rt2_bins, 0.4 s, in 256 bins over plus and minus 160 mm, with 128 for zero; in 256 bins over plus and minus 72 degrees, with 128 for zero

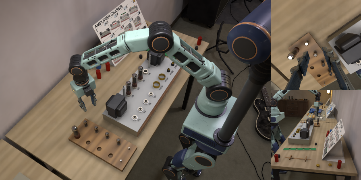R 545 280 1015, -1 -1 -100, -35 -93 1, 43. Base. Camera -18 772 2040, 32 -53 -79, -86 -51 0

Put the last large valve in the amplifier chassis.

0 143 192 108 127 128 137 176 128 128 128
